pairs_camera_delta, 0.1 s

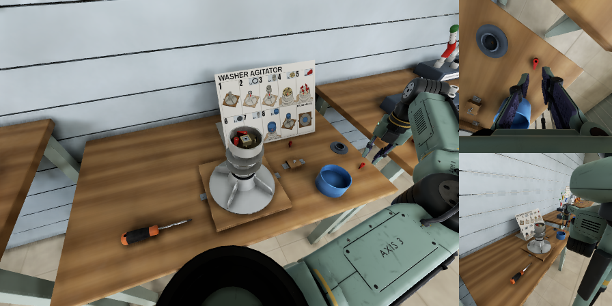R 506 7 692, 0 66 75, 78 47 -41, 24. Base. Head 2 49. Camera 607, 0 -66 -75

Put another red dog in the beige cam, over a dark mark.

position x=+1 y=+1 z=+2 rotation rx=+0.0 ry=+0.0 rz=+0.0 | base forward=+0 left=+0 turn_left=+0.0
